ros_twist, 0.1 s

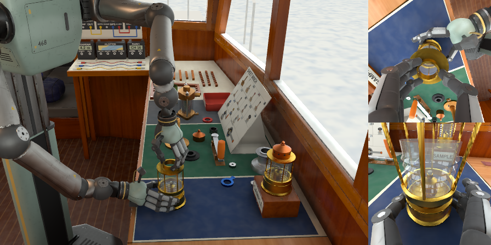R 573 -4 32, 75 61 -26, 65 -75 10, 88, tips 0 -54 145, 23 74 147, 0 52 146, -23 49 146. L 574 4 166, 3 1 -100, -100 2 -3, 41, tips 0 27 144, 23 -24 146, 0 -32 147, -23 -20 144. Base. Camera 1066 -861 810, -40 80 -45, 89 45 0

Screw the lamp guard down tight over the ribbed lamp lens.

right_twist: {linear: {x: 0.000, y: 0.000, z: 0.000}, angular: {x: 0.00, y: 0.00, z: 0.00}}
right_gripper: {position: 0.073}
right_thumb: {thumb_x: 0.000, thumb_y: 0.000, thumb_z: 0.000}
right_index: {index_x: 0.000, index_y: 0.000, index_z: 0.000}
right_middle: {middle_x: 0.000, middle_y: 0.000, middle_z: 0.000}
right_ring: {ring_x: 0.000, ring_y: 0.000, ring_z: 0.000}
left_twist: {linear: {x: 0.000, y: 0.000, z: 0.000}, angular: {x: 0.00, y: 0.00, z: 0.00}}
left_gripper: {position: 0.026}
left_thumb: {thumb_x: 0.000, thumb_y: 0.000, thumb_z: 0.000}
left_index: {index_x: 0.000, index_y: 0.000, index_z: 0.000}
left_middle: {middle_x: 0.000, middle_y: 0.000, middle_z: 0.000}
left_ring: {ring_x: 0.000, ring_y: 0.000, ring_z: 0.000}
cmd_vel: {linear: {x: 0.000, y: 0.000}, angular: {z: 0.00}}
